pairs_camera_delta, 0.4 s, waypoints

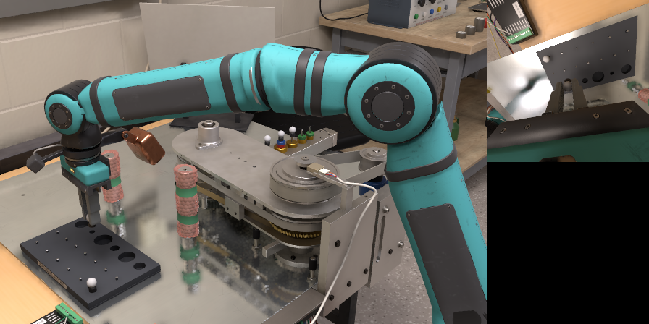R -296 104 1099, 0 90 44, -65 -33 68, 17. Base. Camera 730, 0 -90 -45

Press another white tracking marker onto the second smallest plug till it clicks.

position x=+105 y=-111 z=+85 rotation rx=+0.1 ry=+0.1 rz=-0.1 grip=-17 | base forward=+0 left=+0 turn_left=+0.0
